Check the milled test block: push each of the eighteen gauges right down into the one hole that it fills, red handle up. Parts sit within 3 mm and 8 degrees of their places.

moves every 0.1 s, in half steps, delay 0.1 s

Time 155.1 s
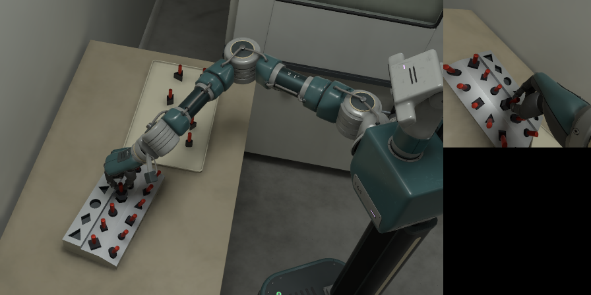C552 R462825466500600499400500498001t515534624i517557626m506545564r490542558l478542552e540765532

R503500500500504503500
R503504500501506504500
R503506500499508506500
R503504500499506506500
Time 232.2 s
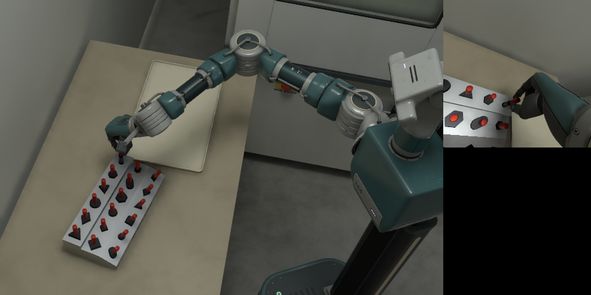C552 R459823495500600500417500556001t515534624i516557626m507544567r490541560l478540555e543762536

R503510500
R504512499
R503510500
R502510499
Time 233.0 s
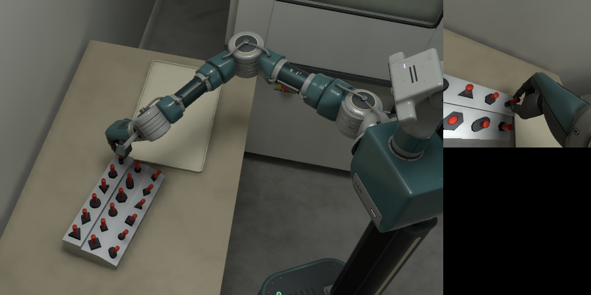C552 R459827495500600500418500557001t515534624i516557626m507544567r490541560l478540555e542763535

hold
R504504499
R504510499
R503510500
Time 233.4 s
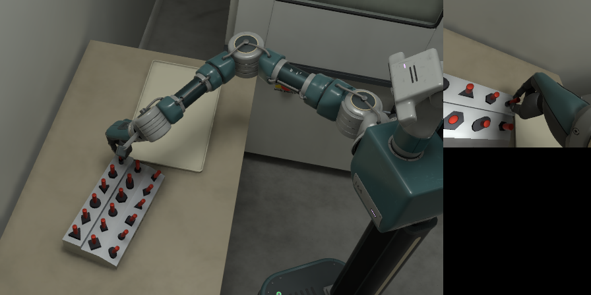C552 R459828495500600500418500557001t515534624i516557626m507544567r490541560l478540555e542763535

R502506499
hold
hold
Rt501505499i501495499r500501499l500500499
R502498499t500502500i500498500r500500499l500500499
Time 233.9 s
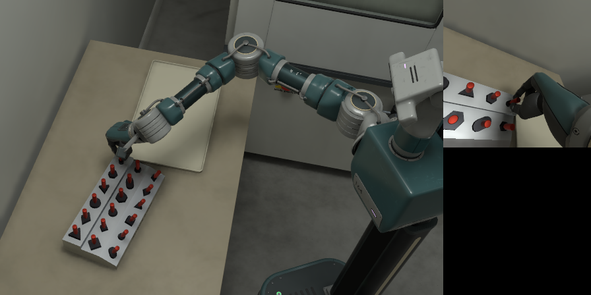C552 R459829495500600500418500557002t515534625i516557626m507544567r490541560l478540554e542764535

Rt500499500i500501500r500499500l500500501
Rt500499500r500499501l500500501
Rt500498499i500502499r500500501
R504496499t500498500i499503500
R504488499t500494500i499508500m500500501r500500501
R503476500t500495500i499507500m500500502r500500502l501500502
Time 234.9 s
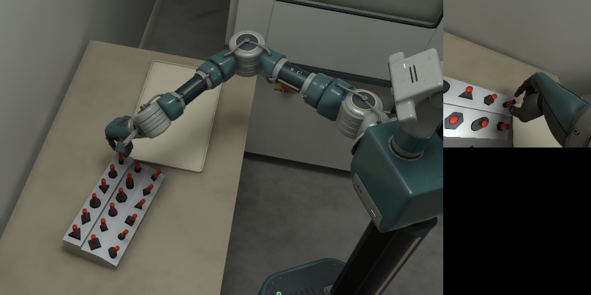C552 R459822495500600500418500557012t515528624i515566626m507545570r490540563l479539558e543762536

R503480500i500499500m500500502r500500502
Rm500500502
hold
Rm500500502
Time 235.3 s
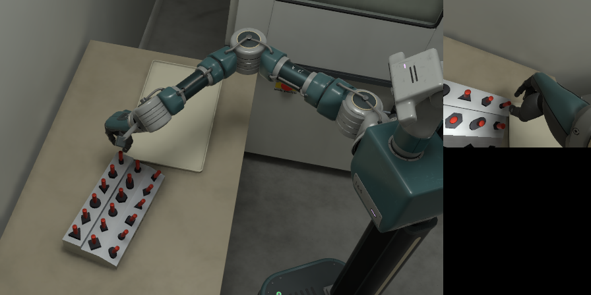C552 R459818495500600500418500557011t515528624i515565626m506544573r490540566l478539560e543761536

R503496497t500498500i500502500
R513488494t500492500i500508500m500499501
R525478490t500487500i500513500
R546472483t500487500i500513500
R563472476
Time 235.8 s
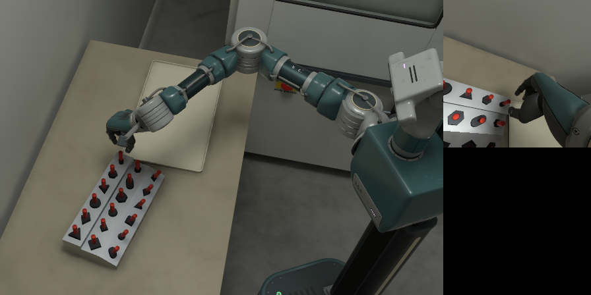C552 R461816494500600500418500557021t515522624i515572626m506544574r490540566l478539560e544760537

R584474470
R599474463
R608472458
R609472457
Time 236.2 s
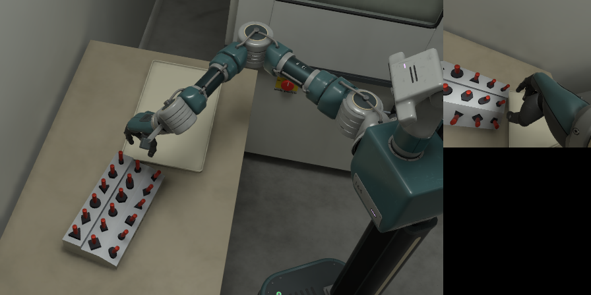C552 R477811489499600500418499557033t515514624i515580626m506543574r490540566l478539560e548759542

R608472458
R603472459e504480502
R590476465
R577480471
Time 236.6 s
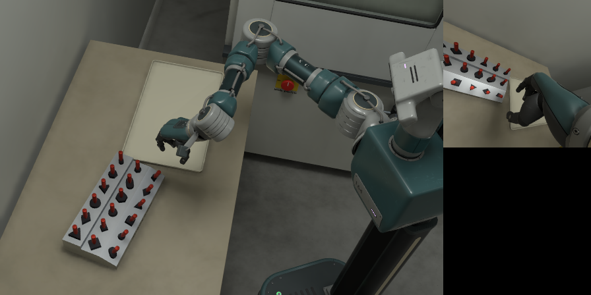C552 R498805480499600500418499557033t515513624i515580626m506543574r490540566l478539560e549757544

R557484479
R540488485
R521492491
hold
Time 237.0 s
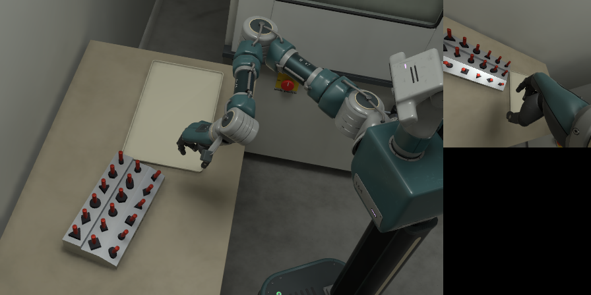C552 R511802476499600500418499557033t515513624i515580626m506543574r490540566l478539560e548755543

hold
hold
hold
hold
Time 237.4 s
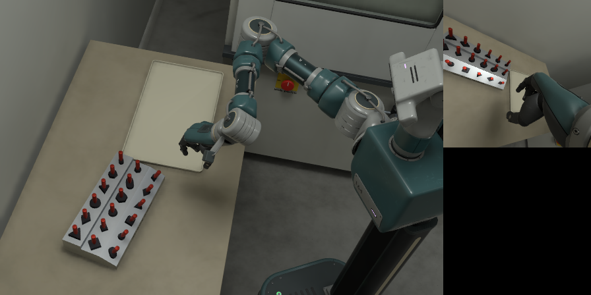C552 R511801476500600500418500557033t515513624i515580626m506543574r490540566l478539560e548755542

hold
hold
hold
hold
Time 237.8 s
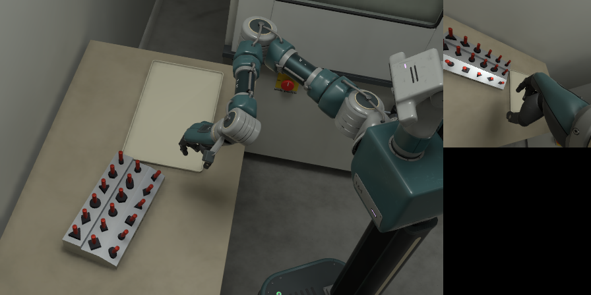C552 R511801476500600500418500557033t515513624i515580626m506543574r490540566l478539560e548755542

hold
hold
hold
hold
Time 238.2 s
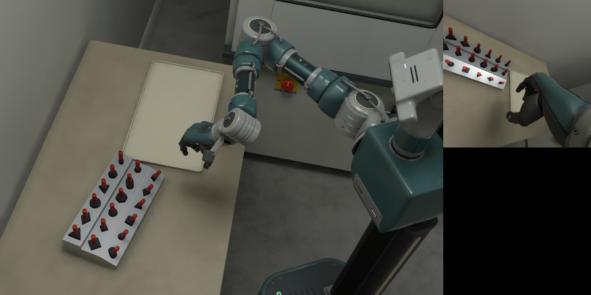C552 R511801476500600500418500557033t515513624i515580626m506543574r490540566l478539560e548755542

done
